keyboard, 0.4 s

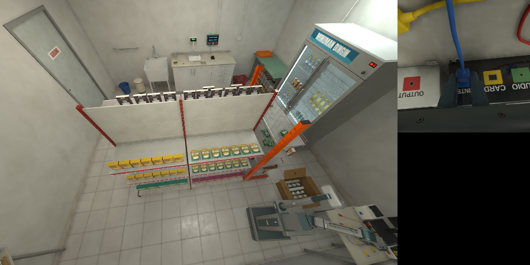R 1918 1758 -137, 75 66 11, -13 -1 99, 17. Base. Camera 1804, 1 82 57, 100 -2 0

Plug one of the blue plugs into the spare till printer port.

> d7 r2 x17
